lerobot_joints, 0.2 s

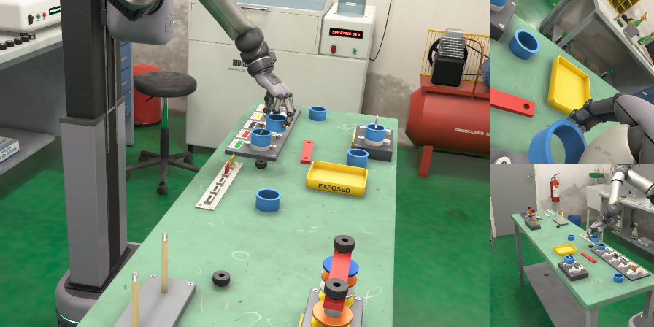R joints 142 47 11 122 -125 -50 114, 471 -282 101, 0 -1 -100, 82 -57 1, 44, tips 13 11 104, 20 67 105, 5 68 105, -8 35 48. Torso joints 819. Base. Camera 579 -1645 576, -12 91 -40, 99 16 6
{"j1.pos": 142.1, "j2.pos": 47.4, "j3.pos": 10.6, "j4.pos": 121.7, "j5.pos": -125.2, "j6.pos": -50.4, "j7.pos": 114.4, "grip.pos": 54, "thumb_x.pos": 13.0, "thumb_y.pos": 11.3, "thumb_z.pos": 104.5, "index_x.pos": 19.8, "index_y.pos": 67.1, "index_z.pos": 105.4, "middle_x.pos": 4.8, "middle_y.pos": 67.9, "middle_z.pos": 105.0, "ring_x.pos": -8.3, "ring_y.pos": 34.8, "ring_z.pos": 47.5, "t1.pos": 819.3, "forward.pos": 0.0, "left.pos": 0.0, "turn_left.pos": 0.0}

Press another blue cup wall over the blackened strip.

{"j1.pos": 137.7, "j2.pos": 41.3, "j3.pos": 19.0, "j4.pos": 128.3, "j5.pos": -129.2, "j6.pos": -49.9, "j7.pos": 116.4, "grip.pos": 36, "thumb_x.pos": 13.8, "thumb_y.pos": 28.6, "thumb_z.pos": 101.6, "index_x.pos": 18.8, "index_y.pos": 57.7, "index_z.pos": 104.3, "middle_x.pos": 4.8, "middle_y.pos": 58.4, "middle_z.pos": 103.0, "ring_x.pos": -8.3, "ring_y.pos": 35.8, "ring_z.pos": 46.5, "t1.pos": 818.8, "forward.pos": 0.0, "left.pos": 0.0, "turn_left.pos": 0.0}
